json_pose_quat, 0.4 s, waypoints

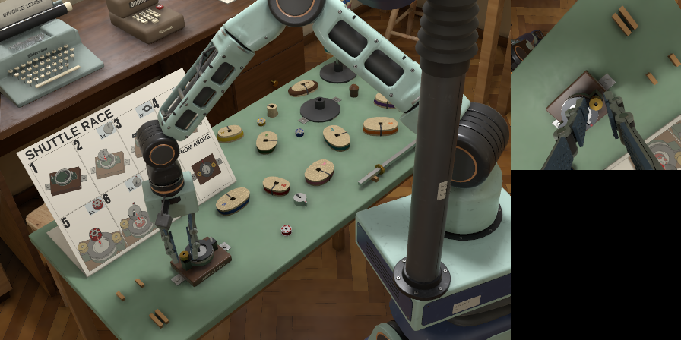R 278 464 70, 1 0 -100, 9 100 0, 27. Base. Camera -658 535 1042, 74 -19 -65, -33 -94 -10
{"arm": {"position": [0.278, 0.464, 0.070], "rotation": [0.003, 0.047, 0.999, 0.002], "gripper": 0.027}, "base": [0.000, 0.000, 0.000]}

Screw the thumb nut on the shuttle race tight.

{"arm": {"position": [0.277, 0.465, 0.069], "rotation": [-0.001, 0.103, 0.995, 0.001], "gripper": 0.011}}
